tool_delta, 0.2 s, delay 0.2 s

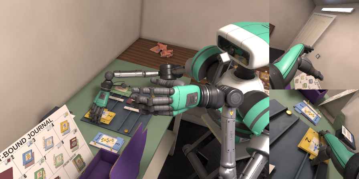R -115 960 1163, 4 99 11, -36 12 -92, 96, tips 0 5 125, 21 132 106, 4 131 108, -12 131 104, -30 123 86. L 51 369 564, -89 11 44, 45 22 86, 96, tips 15 12 123, 21 -106 124, 4 -106 125, -13 -107 122, -28 -104 102. Base. Camera 979, 3 56 83, 100 -6 0

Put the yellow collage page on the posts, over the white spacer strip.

R501501475499497501500t501507501i500497502m500498501r500499500l500501499 L500500500 B500500500
